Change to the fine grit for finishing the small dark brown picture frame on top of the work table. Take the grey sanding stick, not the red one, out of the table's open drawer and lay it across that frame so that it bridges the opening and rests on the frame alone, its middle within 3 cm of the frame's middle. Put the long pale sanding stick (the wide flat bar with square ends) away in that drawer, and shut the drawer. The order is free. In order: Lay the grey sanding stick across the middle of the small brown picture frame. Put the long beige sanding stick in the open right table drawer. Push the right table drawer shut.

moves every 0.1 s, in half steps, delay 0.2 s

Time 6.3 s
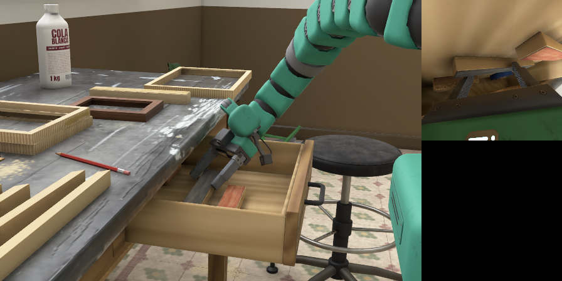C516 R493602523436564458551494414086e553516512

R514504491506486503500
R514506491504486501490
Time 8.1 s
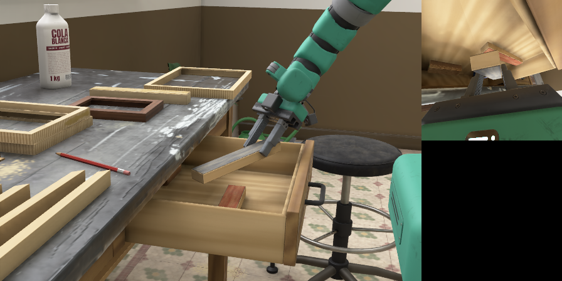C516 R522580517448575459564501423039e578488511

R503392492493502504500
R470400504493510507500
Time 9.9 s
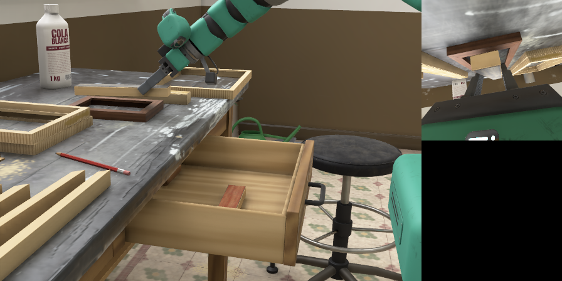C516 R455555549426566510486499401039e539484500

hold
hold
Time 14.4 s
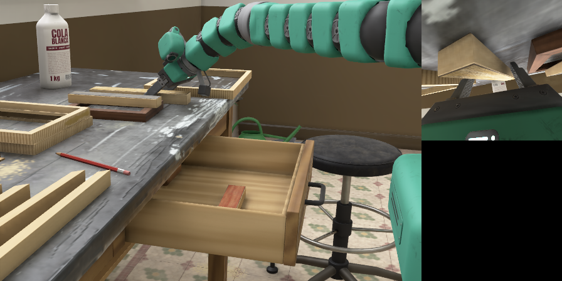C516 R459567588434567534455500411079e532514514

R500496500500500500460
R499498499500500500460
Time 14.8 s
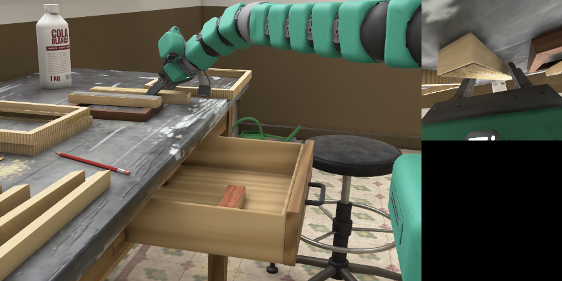C516 R459566588434567534455500411058e532515514

R499496499500500500490
R499496499500500500490
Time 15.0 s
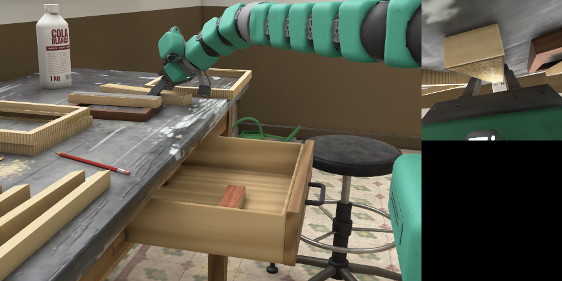C516 R459567588434567534455500411045e532514514

R500496500500500500490
hold
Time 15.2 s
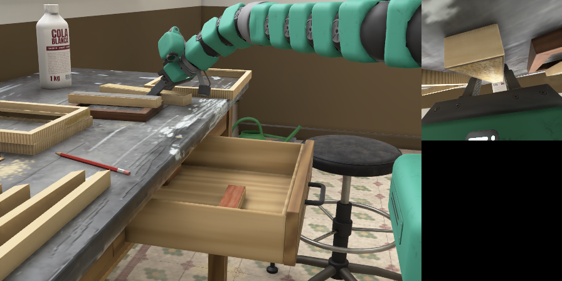C516 R459567588434567534455500411045e532514514

hold
hold
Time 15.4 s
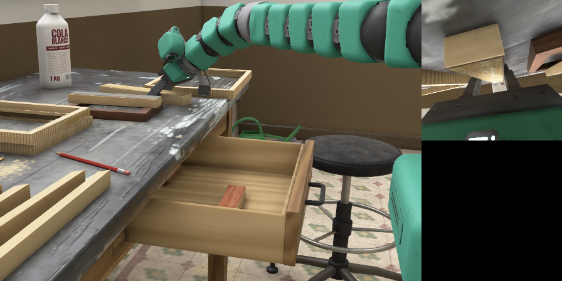C516 R459567588434567534455500411045e532515514

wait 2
R503482494500502500500
R507466490500504500500
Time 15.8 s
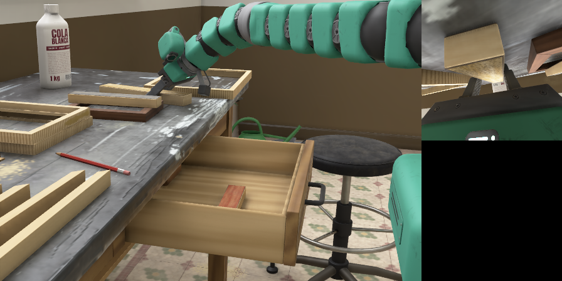C516 R459567588434567534455500411045e532515514

R514446483500506500500e501434473
R521438479500508500500e504420467
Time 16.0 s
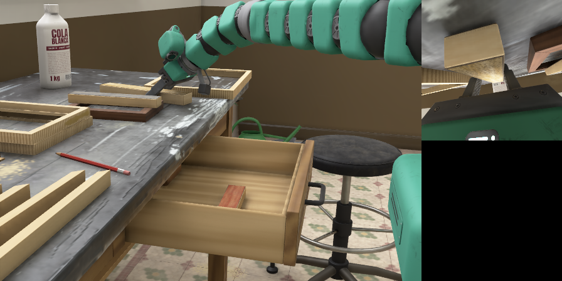C516 R459565588434567534454500411045e532513514

R525438474501512499500
R530458467500516497500
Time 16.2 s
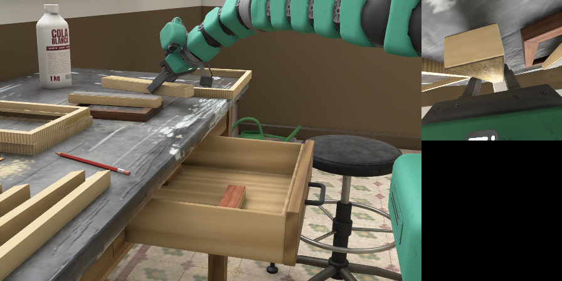C516 R461559586435567535452500412045e532506511

R530476462499518499500
R534482460499518499500
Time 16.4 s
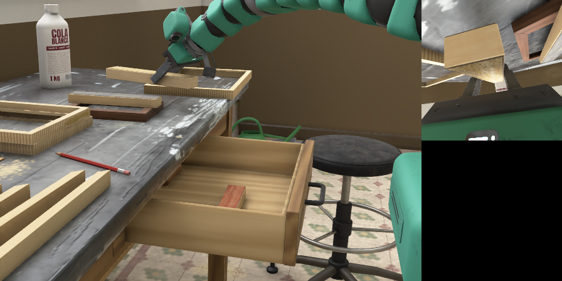C516 R464553583437567539448500415045e534495508

R532484459499518499500
R532490459500518497500
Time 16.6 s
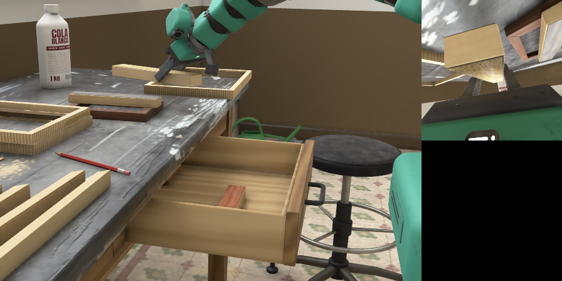C516 R467552579439567543442500419045e536487504

R532492459499518499500
R532494459499518499500
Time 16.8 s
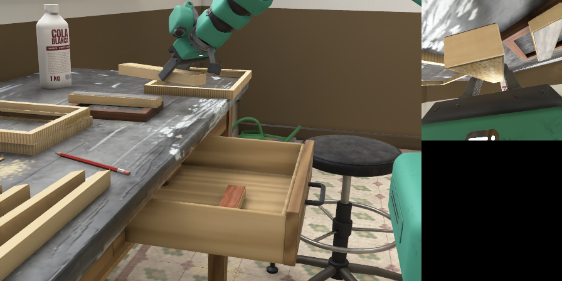C516 R471550574443567547437500423045e539480501

R534496457499520499500
R537498457499520499500
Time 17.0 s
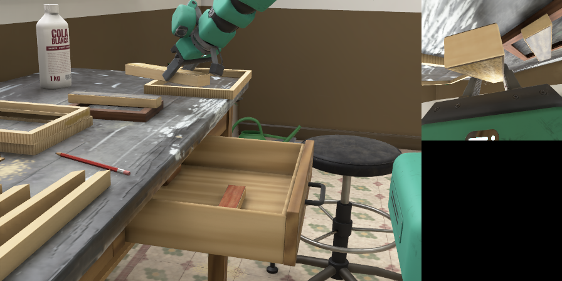C516 R474550570446568550431500427045e541474499

R538498456499520499500
R538500456499520499500
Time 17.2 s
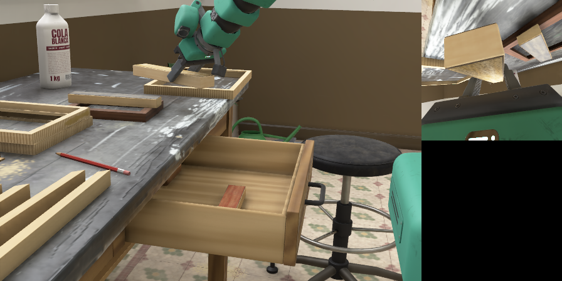C516 R478550565451568555426500433045e541469495

R541496450499524499500
R546496442497528500500
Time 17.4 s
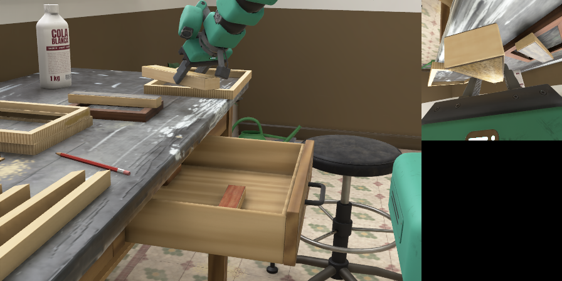C516 R482550561455568558421500438045e539465489

R551500435499530499500
R558496425499534499500
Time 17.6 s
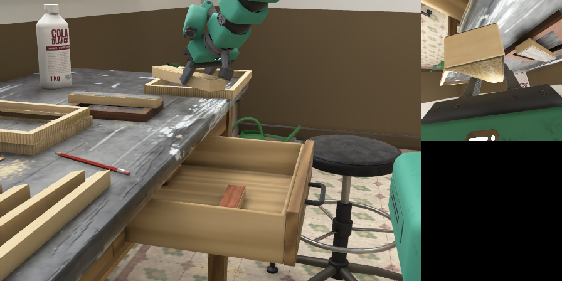C516 R487550555461568561416500446045e536463481

R563496416499538499500
R566494413499540499500
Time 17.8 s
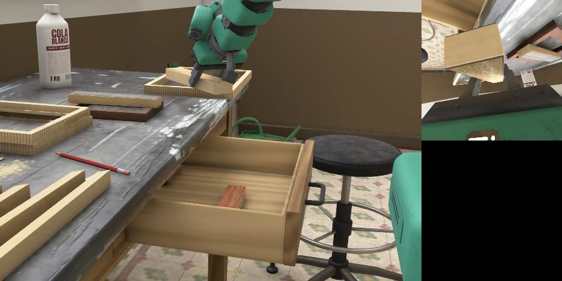C516 R493550548468569565410500456045e533462471

R568498412497540497500
R565500412497540497500e480540364
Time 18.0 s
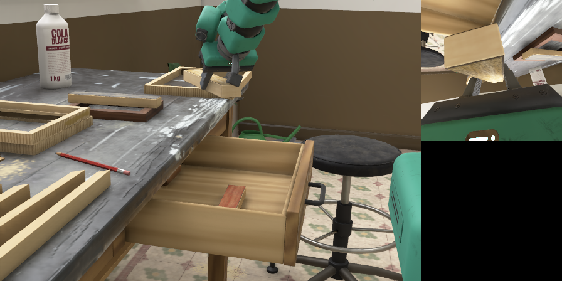C516 R501550539477569569405499469045e529462457

R565506412497540497500e488540376
R559518415499540499500e487548394
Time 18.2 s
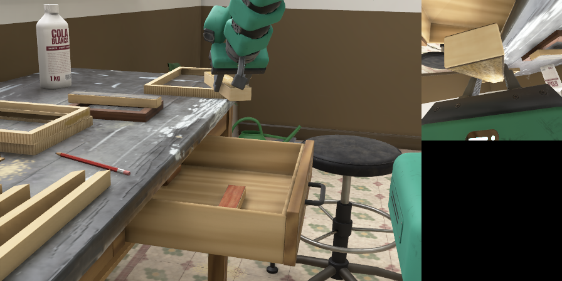C516 R508549530488569571401500483045e527465442

R555538422497540500500e487552417
R541564433496538499500e479562445
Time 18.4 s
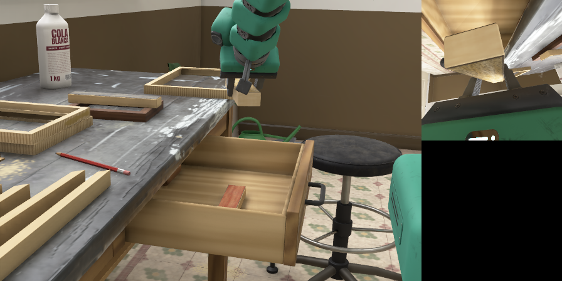C516 R515550521498570572400500498045e525469429

R527584448497532497500
R513600465497526497500
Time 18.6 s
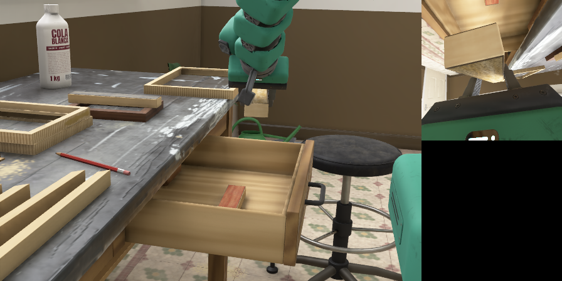C516 R521555514508570571401499512045e524474419

R503604477497520500500
R497600489497516503500
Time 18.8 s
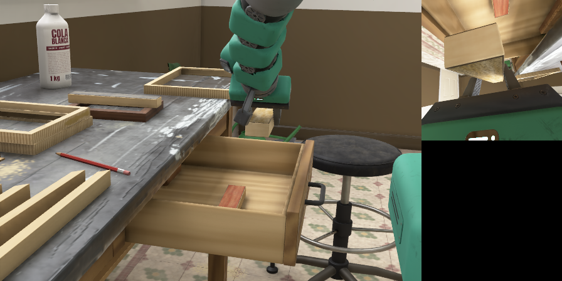C516 R524565510517570570403500524045e522481416

R500592492497514503500
R497572494499512501500
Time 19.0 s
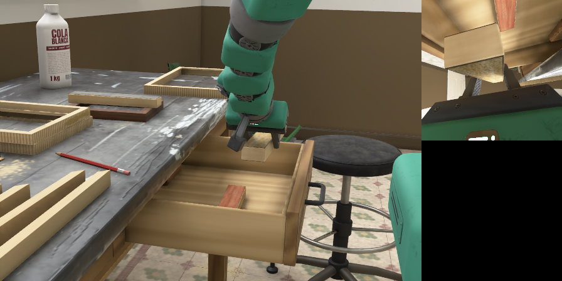C516 R524576508522570568405501530045e519489418

R499546496499508501500
R500520497499504501500
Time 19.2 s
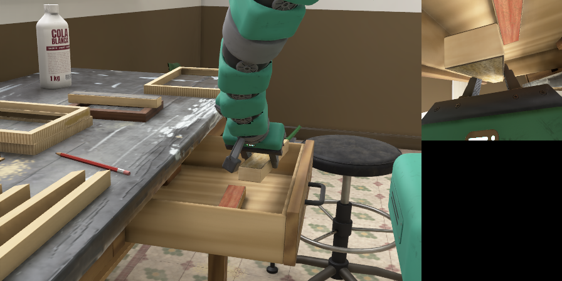C516 R524586507525571566406500535045e516495422

hold
hold
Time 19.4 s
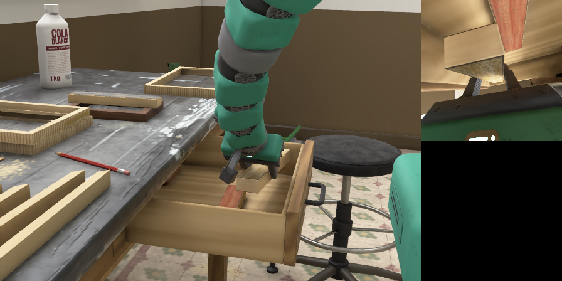C516 R524590507526571565407500537045e515498425

hold
R506508497501500499500
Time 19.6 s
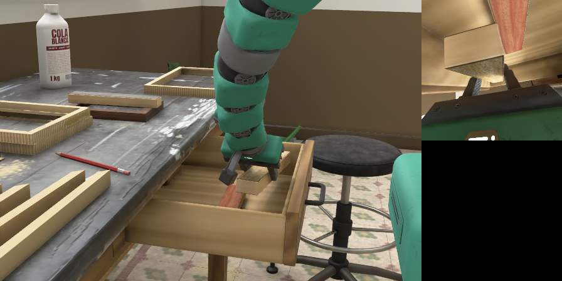C516 R524591507526571565407500537045e515498426

R510522496
R511536494
R510540496503500500500
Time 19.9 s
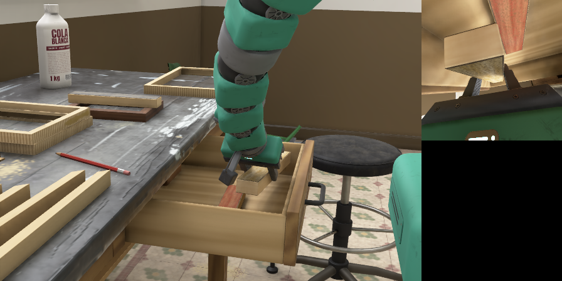C516 R524592507526571565407500538045e514499426

R507536499
R503526497
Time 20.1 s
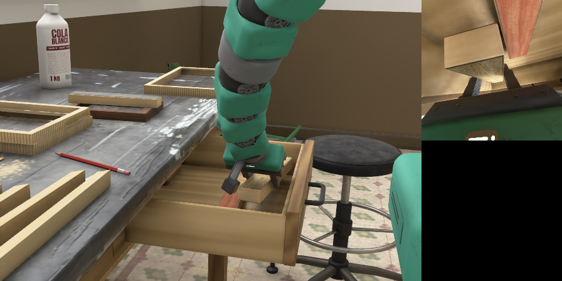C516 R526596506527571565407500537045e514502426

R500516500
R499510501500500500511
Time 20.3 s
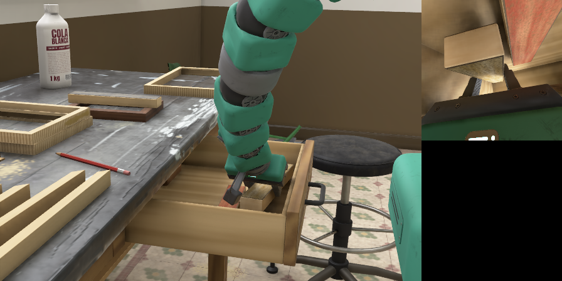C516 R526600506527570566407500537045e514506427

R500508500
hold
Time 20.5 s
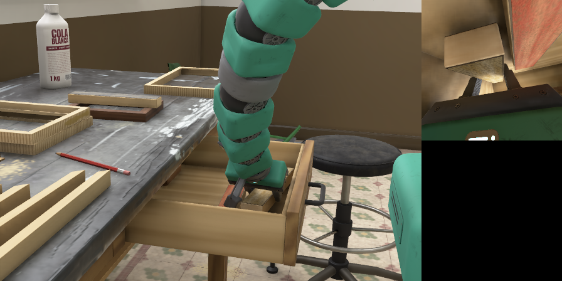C516 R526602506527569567407500538045e514508427

hold
hold
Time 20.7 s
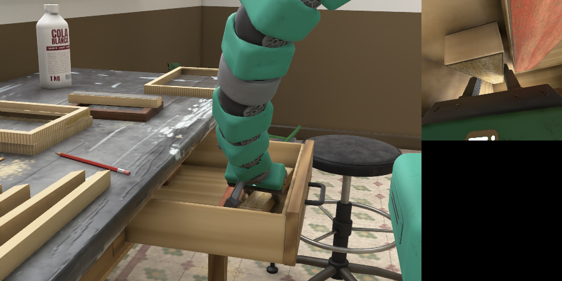C516 R526603506527569567407500538046e513508428

hold
R499484499e490482504
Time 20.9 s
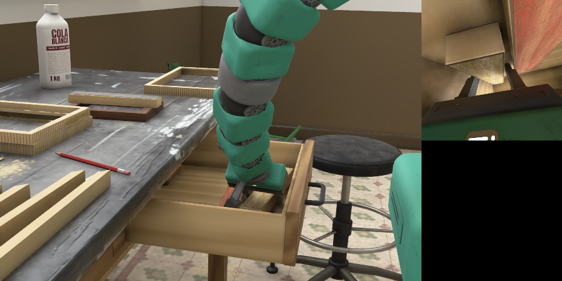C516 R526603506527570566407500538056e513508428

R499466501500498500500e486464506
R503442511499496501500e496444507
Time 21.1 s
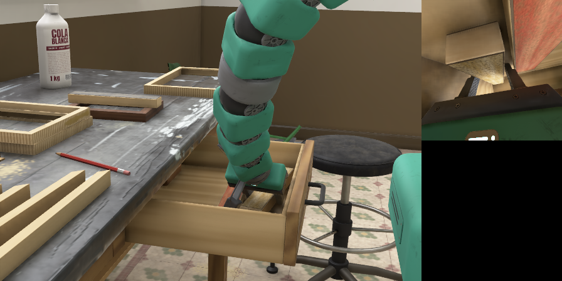C516 R526603506527570566407500538056e513508428

R513422527497492500490
R519412544497488500500
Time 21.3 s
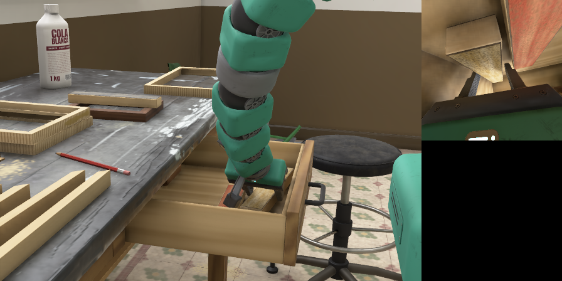C516 R526600506526570566407500537056e512504429

R526416556497484500471
R540420562496478501500
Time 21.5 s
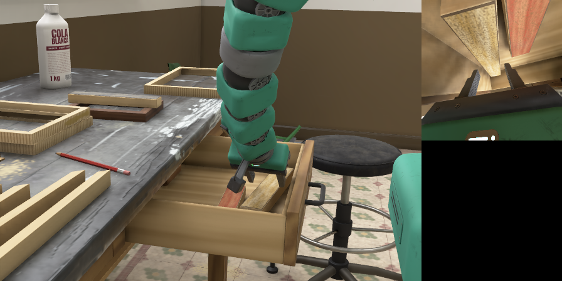C516 R527592509524571566406500534051e513496430

R551432559496472501500
R565454551496466501500
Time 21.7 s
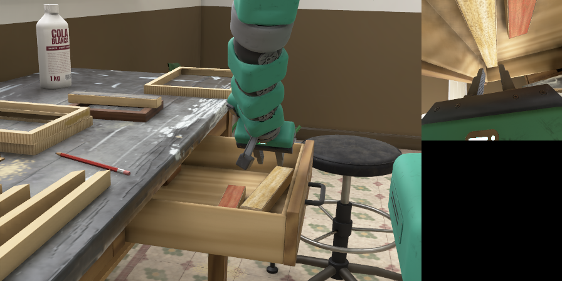C516 R530583515520572566404500529022e516488434

R572480538494464500500
R578492529492464500500
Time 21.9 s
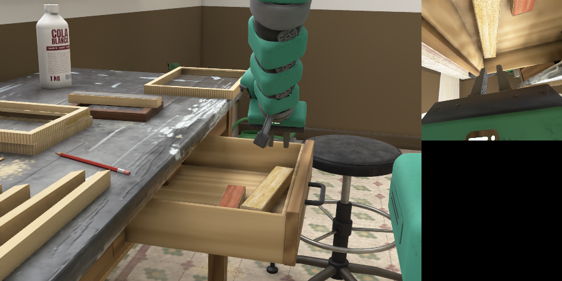C516 R535576521512574566402500519022e522482438

R576498528492464500497e551524542
R579500528492464500497e560506568
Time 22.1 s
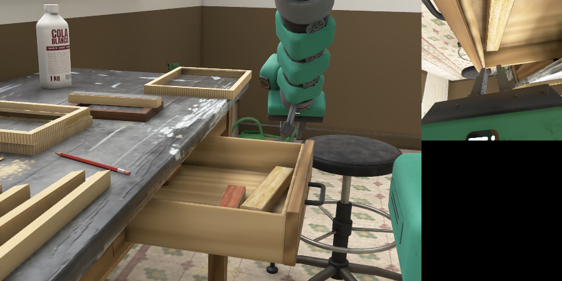C516 R543574525503576565400500505022e528483440

R576500528493462499500e573476597
R575506527493462499500e581476609
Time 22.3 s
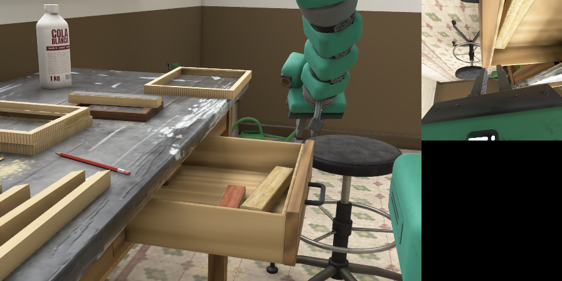C516 R552574528495578563400500492022e533486444

R567518527492464500500e584488606
R538548518493470499500e565508593
